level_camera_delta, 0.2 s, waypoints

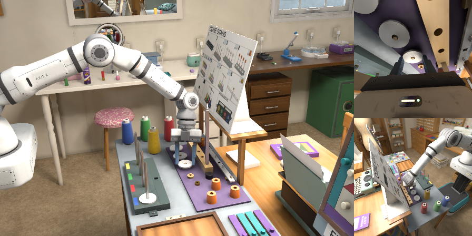R 10 639 1097, -6 90 -44, 99 0 -14, 49. Camera 671, -1 39 92, 100 3 0

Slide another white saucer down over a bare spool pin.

R500483500500501500497
